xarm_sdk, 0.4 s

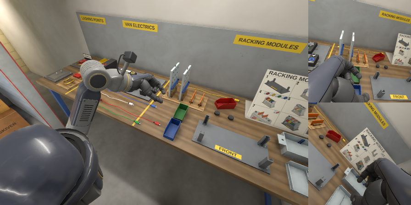R 487 -297 308, 16 -10 -98, 96 24 14, 16, tips 15 25 124, 15 68 125, 6 44 74, -10 40 67, -21 39 60. L 438 222 309, 22 -71 -66, -95 -32 2, 21, tips 15 -21 124, 15 -72 125, 6 -44 74, -10 -40 66, -21 -39 60. Base. Head 32 43. Camera 104 44 623, 62 39 -68, 53 -85 0
right.set_servo_cartesian([487.4, -297.3, 308.4, 172.1, 7.7, 103.0])
right.set_gripper_position(138)
right.move_thumb(15.3, 25.4, 123.9)
right.move_index(15.2, 68.2, 125.2)
right.move_middle(6.1, 43.8, 74.2)
right.move_ring(-9.9, 40.3, 66.6)
right.move_little(-20.9, 38.7, 59.9)
left.set_servo_cartesian([438.3, 222.5, 309.1, 178.4, -48.3, -70.4])
left.set_gripper_position(189)
left.move_thumb(14.8, -21.5, 124.4)
left.move_index(15.3, -72.1, 125.3)
left.move_middle(6.4, -43.6, 74.2)
left.move_ring(-9.7, -40.1, 66.4)
left.move_little(-21.3, -39.0, 59.9)
base.move(0.0, 0.0, 0.0)
head.move(32.0, 42.6)

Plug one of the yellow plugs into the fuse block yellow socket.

right.set_servo_cartesian([508.6, -275.0, 279.8, 172.7, 11.4, 98.6])
right.set_gripper_position(139)
right.move_thumb(15.2, 24.4, 124.5)
right.move_index(15.4, 68.2, 125.4)
right.move_middle(6.0, 43.7, 73.6)
right.move_ring(-10.8, 40.4, 66.1)
right.move_little(-20.5, 38.7, 59.8)
left.set_servo_cartesian([438.0, 222.3, 309.4, 178.4, -48.4, -70.4])
left.move_thumb(14.8, -21.3, 124.4)
left.move_index(14.6, -72.5, 124.9)
left.move_middle(6.3, -43.6, 74.3)
left.move_ring(-9.8, -40.1, 65.6)
left.move_little(-21.1, -39.1, 60.0)
